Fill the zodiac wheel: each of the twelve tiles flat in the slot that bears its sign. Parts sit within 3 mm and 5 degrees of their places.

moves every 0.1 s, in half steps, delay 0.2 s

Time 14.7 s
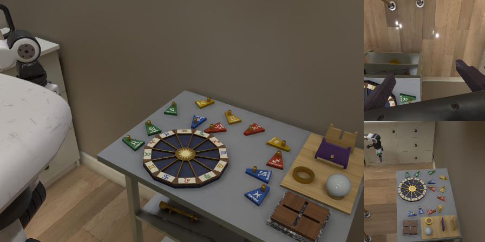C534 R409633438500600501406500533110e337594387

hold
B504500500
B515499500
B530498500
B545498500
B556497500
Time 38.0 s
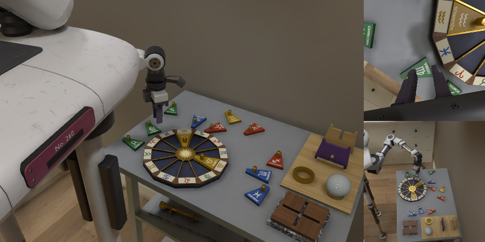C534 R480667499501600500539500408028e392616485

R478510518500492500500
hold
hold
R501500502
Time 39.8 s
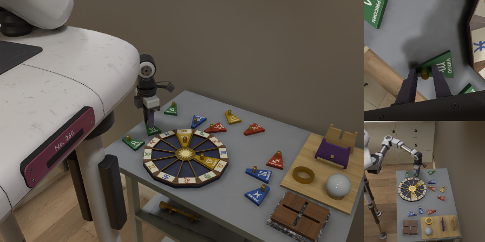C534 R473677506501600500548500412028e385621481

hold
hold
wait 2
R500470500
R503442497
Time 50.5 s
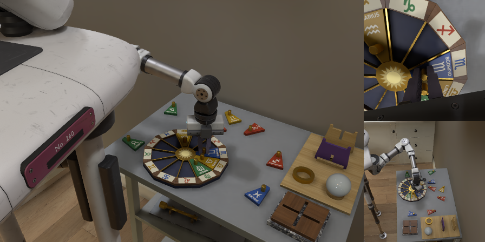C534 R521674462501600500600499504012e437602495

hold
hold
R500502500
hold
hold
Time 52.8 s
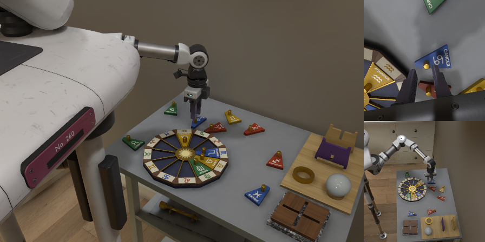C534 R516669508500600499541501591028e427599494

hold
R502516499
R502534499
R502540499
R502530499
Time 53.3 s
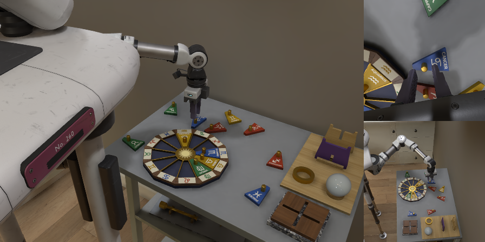C534 R516670509501600500540499592028e427599494

R500516497
hold
hold
R500500500498500501473
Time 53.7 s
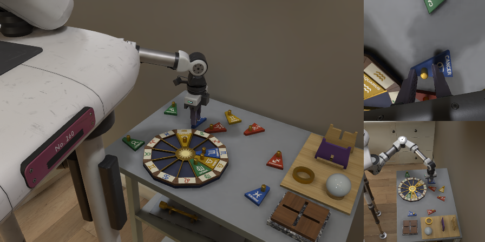C534 R516677509501600500540500592028e427602495

hold
hold
hold
hold
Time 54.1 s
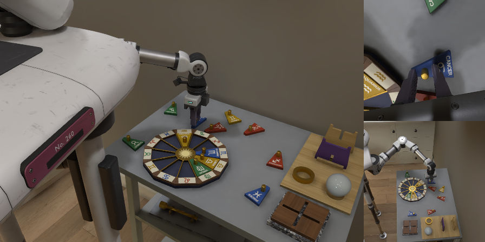C534 R516677509501600499540500592028e427602495

hold
hold
hold
R501470502
R500442500500502500500
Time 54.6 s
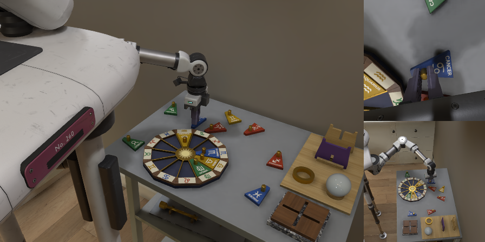C534 R516677509501600499540500592012e427602495

R498432494502512499500
R495446481500526500500
R492466468500548500500
R490482456500566500500
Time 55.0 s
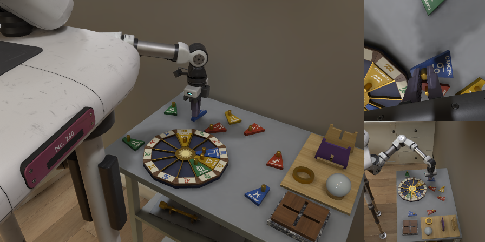C534 R516667508501600500545500589012e427598493

R485490447500580500500e479510499
R484492443498588501500e480514501
R483494439498592501500e480514501
R483494439500594500500e484510500
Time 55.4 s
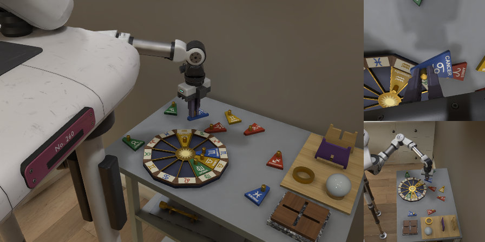C534 R513663499501600500581499559012e423597492

R483494439500594500500e483514501
R483496439500594500500e488516502
R486498439498592501500e490518503
R485498440498592501500e493518504
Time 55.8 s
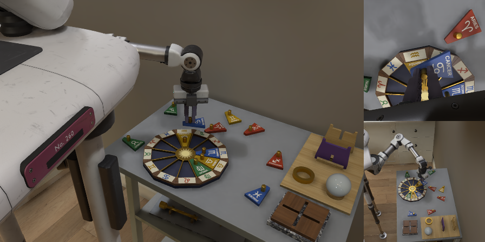C534 R510661487501600500600499498012e419599493

R483500439498594501500
R483500439500594500500
R483504439500594500500
R485504440499594498500
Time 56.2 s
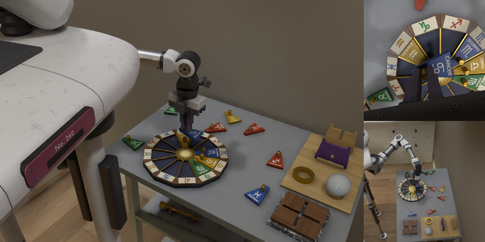C534 R506661475500600500578500438012e418603493

R483506439498594501500
R483506439498592501500e509528508
R485508437500592500500
R485510440500590500500
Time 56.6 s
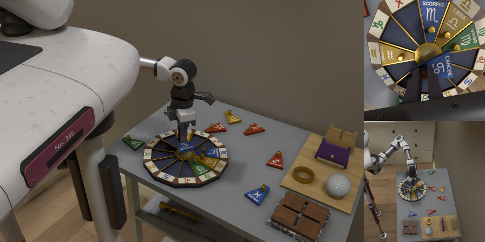C534 R503662462500600501524501403012e418607494

R485508450500578500500
R490506462500560500500
R494506477498538501500
R496504485498522501500
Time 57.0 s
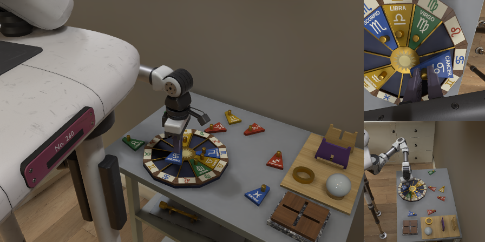C534 R500664452501600501467501406012e421611495

R499502493500512500500
R499500496
R500500500500502500500
R500500500
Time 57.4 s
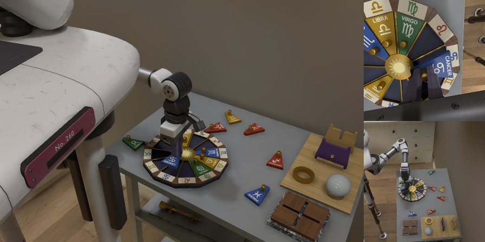C534 R499665449501600501453501412012e422613496

hold
hold
R500524500
R500546500
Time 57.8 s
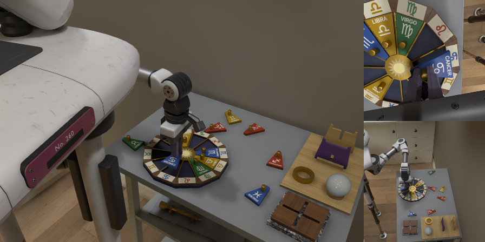C534 R499665449500600501453501412012e422613496

R500544500
R500524500
R500516500
R500516500
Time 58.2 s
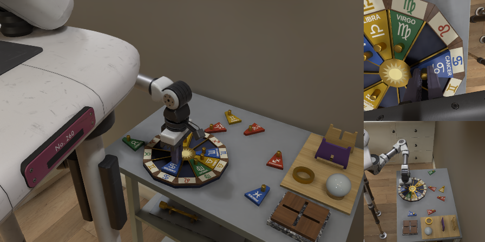C534 R499672449500600501453501412012e422616496

R500512500
hold
hold
R500502500500500500516
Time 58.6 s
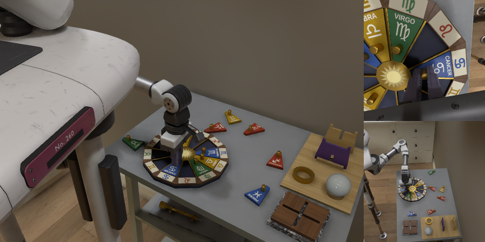C534 R499674449500600501453501412012e422617496

hold
hold
hold
hold
hold
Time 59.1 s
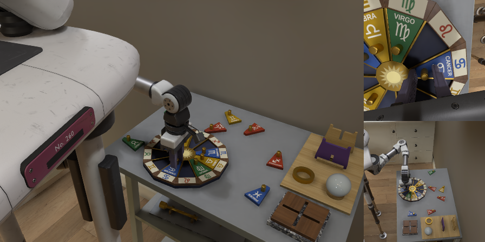C534 R499674449500600501453501412028e422617496

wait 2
R500478500
R503460500e504486499
R517456505
R535468508
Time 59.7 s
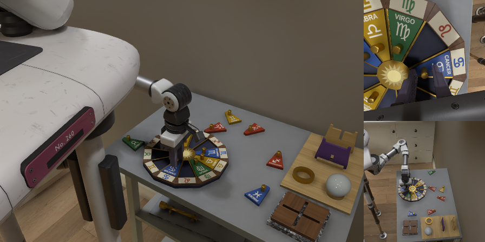C534 R499672449500600501453501412028e422617496

R561478512500498500500
R585486513500496500500
R604490516
R615492520500496500500
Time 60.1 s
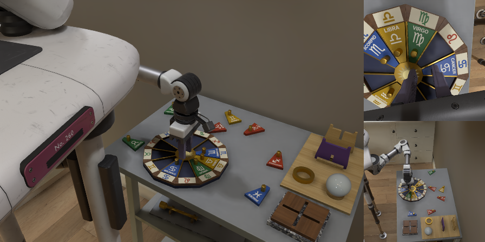C534 R508666450500600501453501412028e428613497

R620496521
R620498521502496499500
R620502521
R620504521500496497500
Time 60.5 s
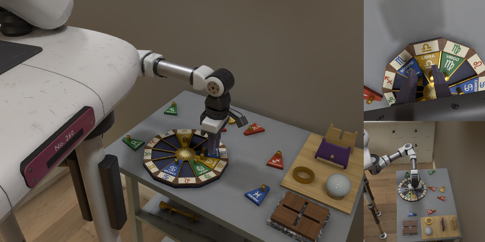C534 R531664454500600500455500410028e448611496

R620508521
R620512521499496498500
R620516521
R617518520502496499500
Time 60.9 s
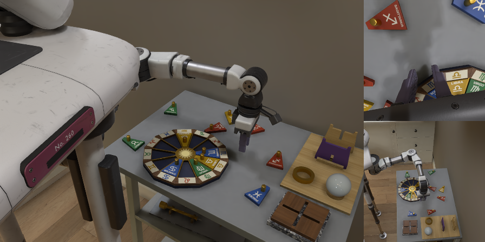C534 R555665457500600499458500409028e468611492

R602518517
R579516515
R553512511
R529508507
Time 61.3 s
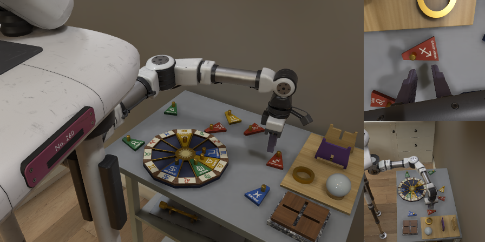C534 R576668460500600499460499408028e487614483

R513504503
hold
hold
R498500501500498500500
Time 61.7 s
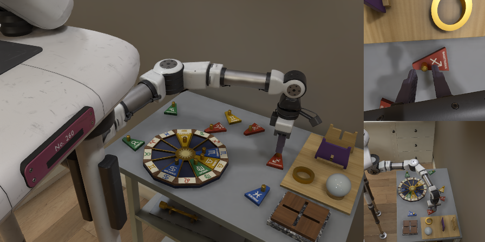C534 R582670461500600499460499408028e493615478

hold
hold
R500518500
R500534500
R500540500
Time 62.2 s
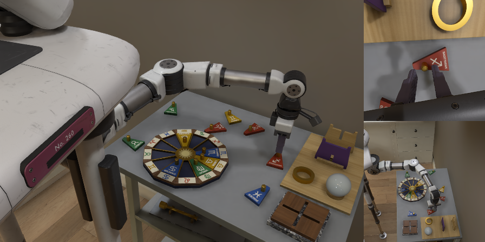C534 R582670462500600499460499408028e493615478

R500530500
R500516500
hold
hold
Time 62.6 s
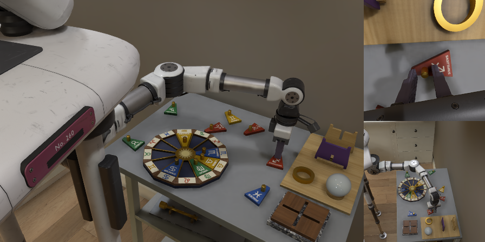C534 R582676462500600499461499408028e493618479

R500500500500500500473
hold
hold
hold
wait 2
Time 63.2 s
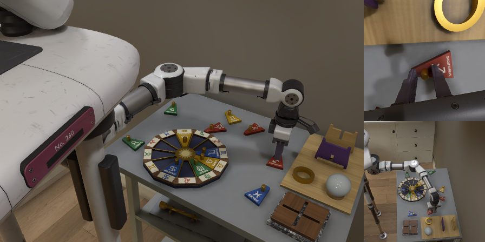C534 R582677462500600499461499408025e493618479

hold
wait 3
R500470500
R498442501500498500500
R488430502500488500500
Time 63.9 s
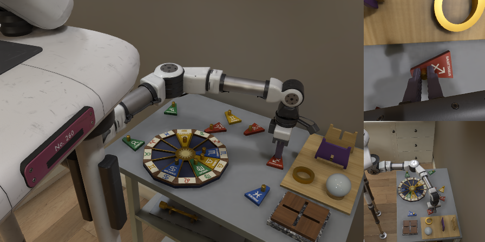C534 R582677462500600499461499408012e493618479

R477442503500474500500e479480512
R460462504500454500500e462484523
R445480506499436498500
R431490507497420500500
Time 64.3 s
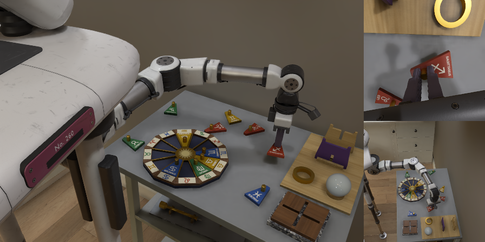C534 R579664462501600499472500404012e491613480

R424490508497412500500
R421492508498408501500
R420494509498408501500
R420496509498406501500
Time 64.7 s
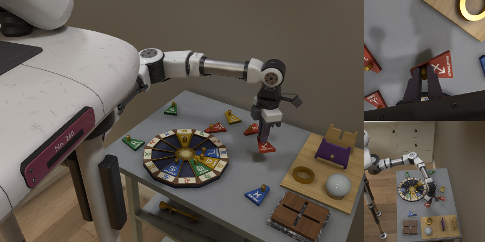C534 R565662464502600499527499404012e479610487

R420498509498406501500
R420500509498406501500
R421502510500408503500e425486515
R421504510500408503500
